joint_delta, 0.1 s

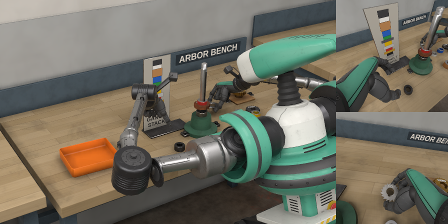R joints 90 57 -70 110 -126 56 -100, 645 -130 29, 11 48 -87, 98 -21 0, 30, tips 14 15 124, 15 77 125, 6 45 62, -10 42 56, -22 42 51. L joints 142 88 -107 129 102 -53 40, 498 193 134, -9 -49 -87, -98 19 -1, 51, tips 15 -14 124, 24 -79 125, 6 -79 125, -10 -40 66, -21 -39 59. Torso joints 76. Base. Camera -769 1017 957, 74 -49 -47, -54 -84 2

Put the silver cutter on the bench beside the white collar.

R483498493496480484507485t502517497i502483497m500500500r500500500l500500500 L500500500500500500500499t500499500i500500500m500500500r500500500l500500500 B500500500
